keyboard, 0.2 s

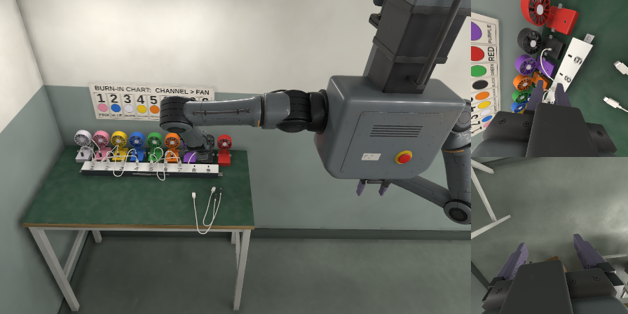R 668 1007 1037, 0 100 0, 100 0 7, 94. L -104 960 1196, -14 74 66, 17 67 -72, 26. Base. Camera 1133, 4 63 77, 100 -7 0

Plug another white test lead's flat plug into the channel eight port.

L> d6 f1 s6 e6 j4
